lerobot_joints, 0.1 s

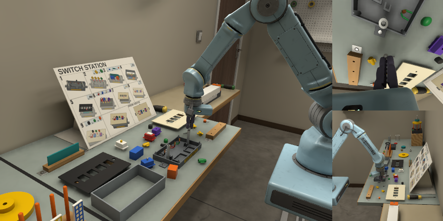R joints -24 33 -17 115 11 37 39, 513 94 53, 4 3 -100, 82 56 5, 2. Torso joints 524. Camera 125 903 437, 49 -80 -34, -84 -54 5
{"j1.pos": -23.9, "j2.pos": 33.3, "j3.pos": -16.8, "j4.pos": 115.5, "j5.pos": 11.0, "j6.pos": 36.7, "j7.pos": 38.7, "grip.pos": 3, "t1.pos": 524.4}

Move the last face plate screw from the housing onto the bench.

{"j1.pos": -14.3, "j2.pos": 32.9, "j3.pos": -12.4, "j4.pos": 116.8, "j5.pos": 8.6, "j6.pos": 35.0, "j7.pos": 24.9, "grip.pos": 0, "t1.pos": 524.4}
